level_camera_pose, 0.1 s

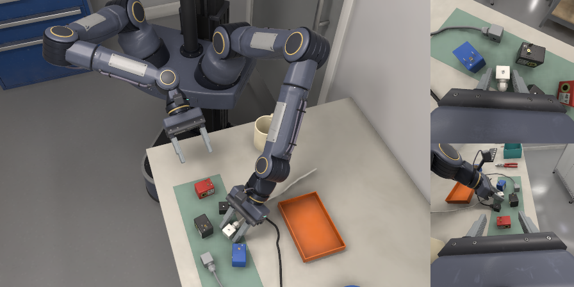R -72 911 675, 36 50 -79, -91 0 -41, 72. L 22 1029 496, -48 78 -40, -64 0 77, 43. Camera 1048, -2 79 61, 100 2 0
R482728419536550421409500459072 L505757374452578460436500577043

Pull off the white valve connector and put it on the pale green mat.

L506756375452578459436500577043
